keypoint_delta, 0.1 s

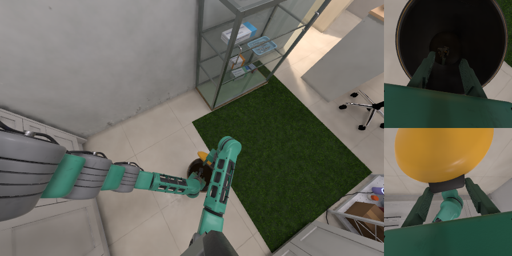R 107 779 51, -24 92 -31, 78 0 -62, 74. L 59 1020 14, 23 93 28, 78 0 -63, 55. Base. Camera 1375, 0 93 36, 100 0 0

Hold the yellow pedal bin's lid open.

R500503498511500494489500510 L472455501506495509506495509 B500500500
